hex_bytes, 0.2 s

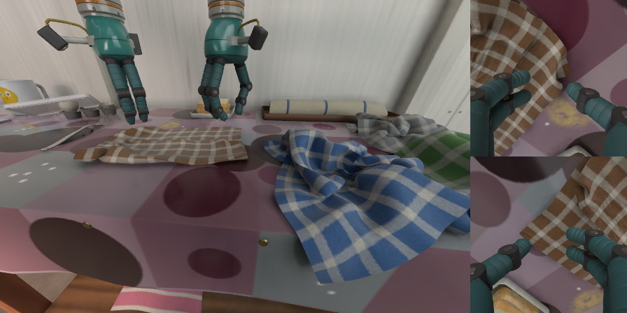R -12 73 342, 1 100 1, -70 2 -71, 38, tips 0 -28 145, 12 27 146, -12 27 146. L -210 74 329, 0 100 1, -63 -1 78, 38, tips 0 28 145, 12 -27 147, -12 -27 146. Base. Head 6 29. Camera 926, 0 48 88, 100 0 0

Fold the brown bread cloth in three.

7EA7F18007DE822889B258008008008008008008008008007F08117FE81180F776B21800800800800800800800800800800800800800800
